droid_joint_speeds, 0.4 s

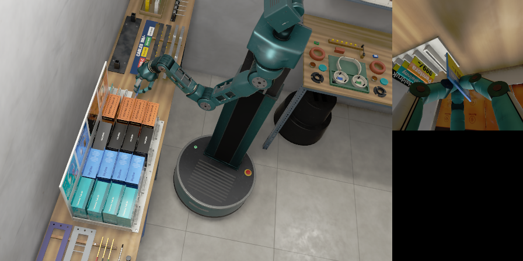R joints 85 25 102 -8 -86 -127, 167 -511 85, 42 -22 -88, 63 77 10, 0, tips 0 -6 151, 10 6 152, -7 4 152. Torso joints 694. Base. Camera 1152 6 1594, -52 -10 -85, -42 90 15

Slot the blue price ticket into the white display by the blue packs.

[0.14, -0.58, 0.94, 0.09, -0.35, -0.15, 1.00, 0.000, 0.000, 0.000, 0.000, 0.000, 0.000, 0.000, 0.000, 0.000, 0.000, 0.000, 0.000, 0.000]
